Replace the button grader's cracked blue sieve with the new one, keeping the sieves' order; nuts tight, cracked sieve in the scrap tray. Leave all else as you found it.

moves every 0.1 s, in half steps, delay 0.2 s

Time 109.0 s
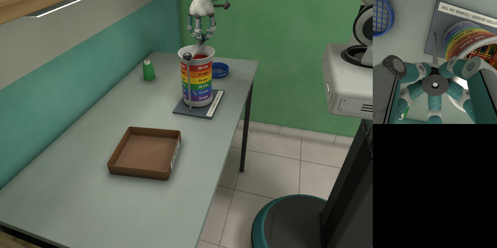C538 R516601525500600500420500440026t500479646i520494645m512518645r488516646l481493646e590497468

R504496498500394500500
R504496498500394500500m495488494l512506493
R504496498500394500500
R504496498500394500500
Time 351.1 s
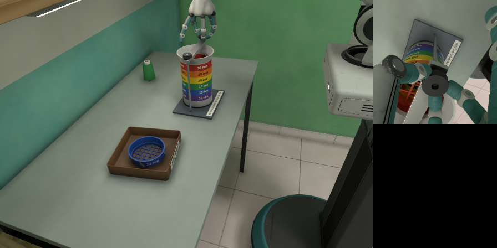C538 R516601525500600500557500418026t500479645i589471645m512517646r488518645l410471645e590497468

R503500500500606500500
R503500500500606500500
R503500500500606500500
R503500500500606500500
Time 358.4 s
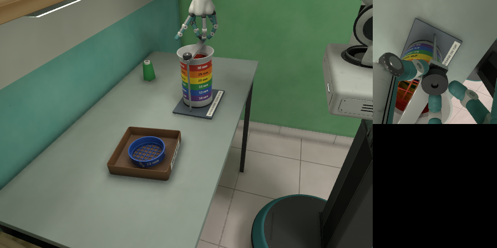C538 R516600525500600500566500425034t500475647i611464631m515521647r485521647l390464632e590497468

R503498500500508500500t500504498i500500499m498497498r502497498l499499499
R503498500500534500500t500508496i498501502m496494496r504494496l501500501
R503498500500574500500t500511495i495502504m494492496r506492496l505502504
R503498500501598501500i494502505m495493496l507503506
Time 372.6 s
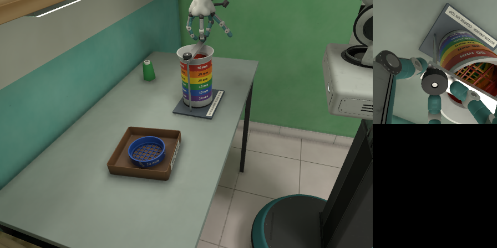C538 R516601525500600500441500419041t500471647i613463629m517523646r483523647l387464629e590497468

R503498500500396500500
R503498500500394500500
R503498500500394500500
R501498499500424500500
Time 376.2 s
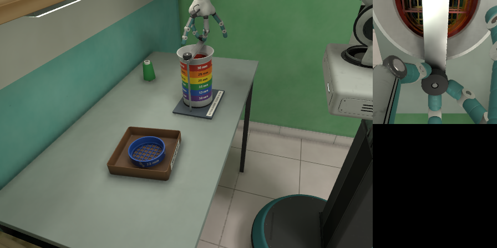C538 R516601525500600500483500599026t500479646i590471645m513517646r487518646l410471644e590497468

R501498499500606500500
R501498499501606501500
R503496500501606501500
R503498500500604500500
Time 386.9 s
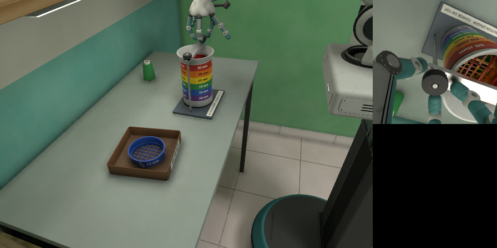C538 R517601525500600500421500439041t500471647i612463629m517524647r483523647l387464629e590497468

R500498500t500506500m497495500r503496500
R500498500500502500500t500506500m497495500r503496500
R501498499500506500500t500502499m499498499r501499499
R503498500500514500500t500508496i498501502m496494497r504495497l503501502
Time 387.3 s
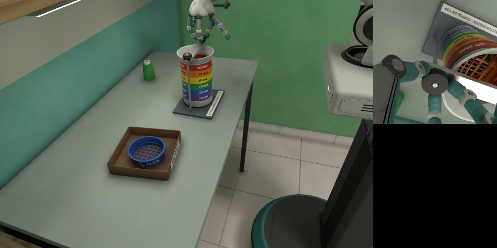C538 R516601525500600500421500439031t500477647i612463629m514519647r486519647l387464629e590497468

R503500500500542500500t500513493i496502504m493490494r506491495l506502505
R503498500500570500500t500516491i494502505m491489493r508489494l506502505
R501498499500584500500i494502505l506502505
R501498499500580500500i494502505m490489493l506502505
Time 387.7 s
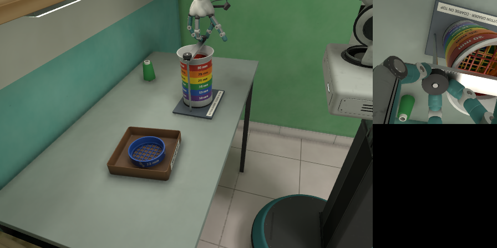C538 R516601525500600500406500466026t500479646i609465632m514517646r488517645l392465633e590497468

R501498499500550500500t500515492i494502505l506502504
Rt500513493i494502504m491491494r505492495l506502504
Rt500511494i494502504m492492495r504493496l507502504
Rt500513493i493502504m491491494r505492495l507502504
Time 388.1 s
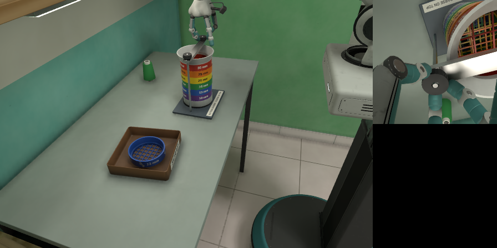C538 R516602525500600500400500504026t500480646i602467638m513517646r489517645l399468638e590497468

R501498499500504500500t500515492i493502504m490489493r506490495l507502504
R501498499501520501500i493502504l506501503
R501498499501536501500i494502503l505501503
R501498499500542500500i495501502l504501502
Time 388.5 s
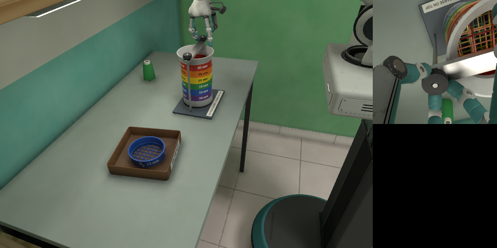C538 R516602525500600500400500507025t500479646i595469642m513517646r488516645l406470642e590497468

R501498499500540500500
R501498499500526500500
hold
hold
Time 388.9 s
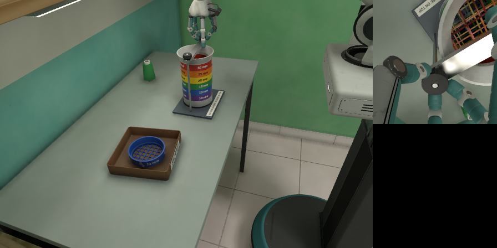C538 R516602525500600500406500535025t500479646i589471645m513517646r488516646l411471645e590497468

R501498499500516500500
R501498499500532500500
R501498499500536500500
R501498499500534500500
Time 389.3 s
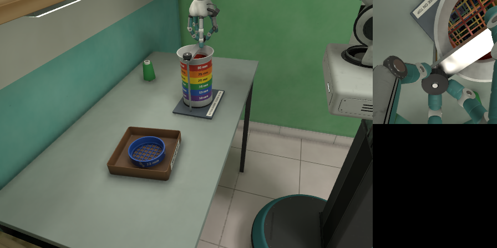C538 R516602525500600500410500544025t500479646i589471645m513517646r488516646l411471645e590497468

R501498499500522500500
hold
hold
R501498499499516501500
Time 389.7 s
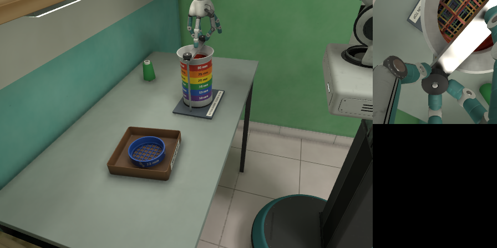C538 R516602525501600500420500561025t500479646i589471645m513517646r489516646l411471645e590497468

R501498499499530501500
R501498499500536500500
R501498499501536501500
R501498499501522501500r506489494
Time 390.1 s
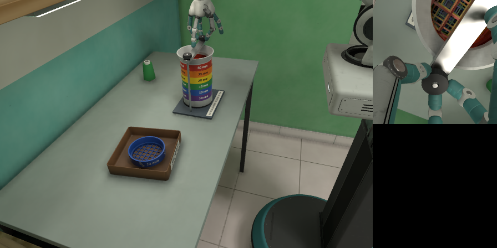C538 R516602525500600500433500574025t500479646i589471645m513517646r489516646l411471645e590497468

R501498499500508500500
hold
hold
R501498499500516500500
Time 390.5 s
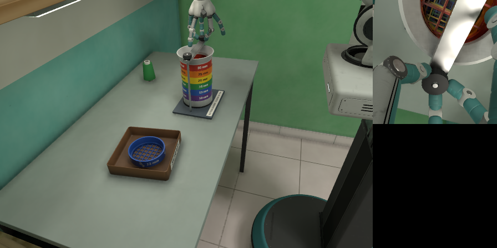C538 R516602525500600500440500580026t500479646i589471645m514517646r489517646l411471645e590497468

R501498499500530500500
R501498499500536500500
R501498499500536500500
R501498499500522500500
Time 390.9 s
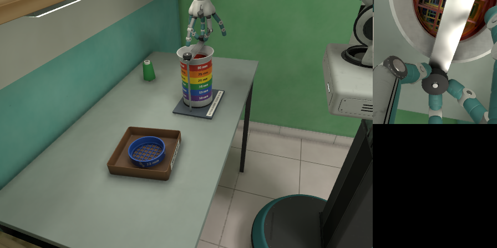C538 R517602525500600500452500588026t500479646i589471645m514517646r489517646l411471645e590497468

hold
hold
R501498499500516503500t501515492m489490493r505488493
R501498499500532503500
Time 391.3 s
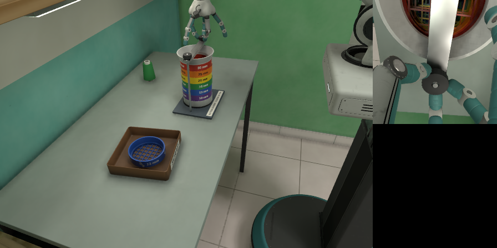C538 R517602525501600500464500593026t500479646i589471645m514517646r489517646l411471645e590497468

R501498499500538500500
R500498500500536500500
R500498500500522500500
hold
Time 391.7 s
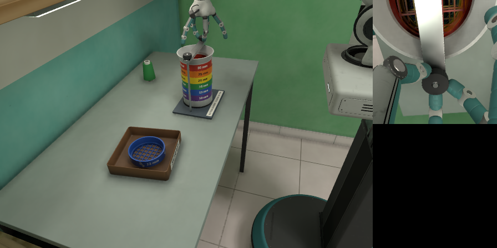C538 R517602525500600500485500599025t500479646i589471645m514517646r489517645l411471645e590497468

hold
R500496500500516500500
R500496500500532500500t501515493r504488494
R500498500501538501500t501515493m488490493
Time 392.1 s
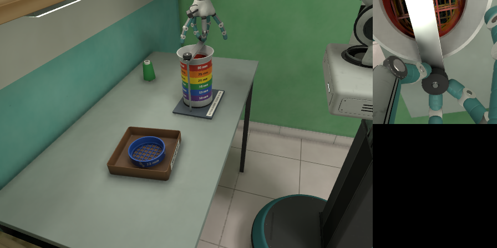C538 R517602525501600500496500600026t500479646i589471645m514517646r489517645l411471645e590497468

R501498499501536501500t501515492
R500498500500522500500
R500498500
Rt501515492r503487493
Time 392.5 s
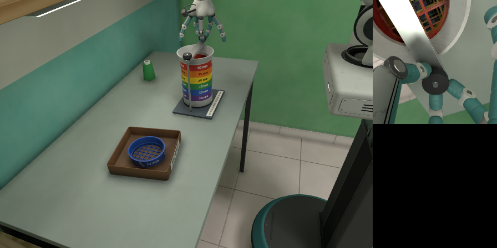C538 R517602525501600500519500598026t500479646i589471645m514517647r489517645l411471645e590497468

Rt501515492
R500498500501504501500t501515492
R500498500501518501500t501515492
R500498500500530500500t501515492
R500498500499536501500t501515492
